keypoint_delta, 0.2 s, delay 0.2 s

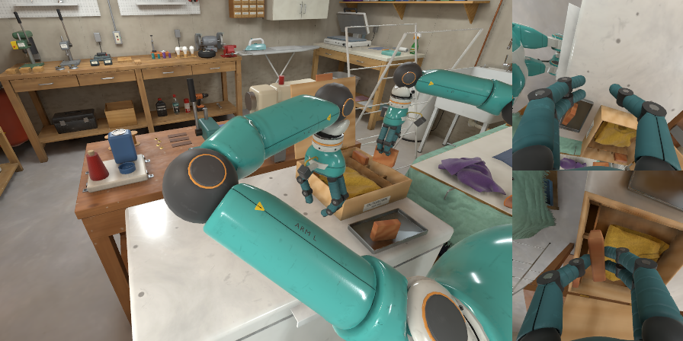R 432 415 797, 1 100 0, -73 0 -68, 14, tips 0 -16 145, 12 15 147, -12 16 146. L 142 394 489, 1 100 0, -67 1 74, 34, tips 0 26 146, 12 -25 146, -12 -25 147. Base. Camera 1424, 0 53 85, 100 0 0

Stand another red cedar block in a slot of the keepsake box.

R503507530493500489508500515t500522489i500482492m500484493 L500500500503500497497500503t500500500i500500500m500500500 B500500500
